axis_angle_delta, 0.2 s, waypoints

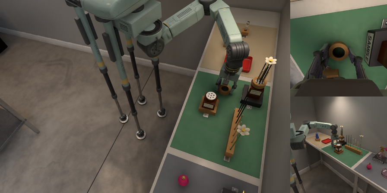R 627 99 23, 0 0 -100, 98 21 0, 54. Base. Camera 830 -571 868, -47 36 -81, 73 68 -12

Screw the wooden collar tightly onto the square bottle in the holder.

position: 0.0 -0.3 2.1; rotation: 0.00 0.00 1.00 19.8; gripper: 4.5
base: 0.0 0.0 0.0
